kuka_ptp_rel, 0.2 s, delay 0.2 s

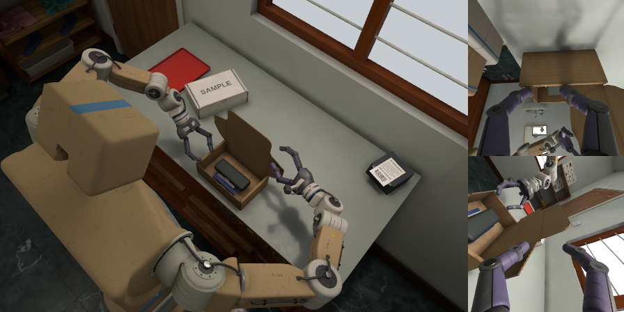R joints 61 45 -82 72 -10 49 85, 502 -143 232, 21 97 -11, 47 0 88, 55, tips 0 -36 146, 0 36 146. L joints 77 39 -106 89 -30 20 -39, 402 113 90, -1 -71 -70, 100 -1 0, 45, tips 0 31 146, 0 -31 146. Torso joints 575. Base. Camera -52 -430 1227, 39 34 -85, 69 -73 2

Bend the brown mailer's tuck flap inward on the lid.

R: PTP_REL {A1 -0.25, A2 -2.22, A3 -0.16, A4 -0.10, A5 0.71, A6 -1.47, A7 -2.04}
R: GRIP(55.8)
L: PTP_REL {A1 0.01, A2 0.00, A3 0.01, A4 0.05, A5 0.00, A6 -0.05, A7 0.02}
L: GRIP(46.5)
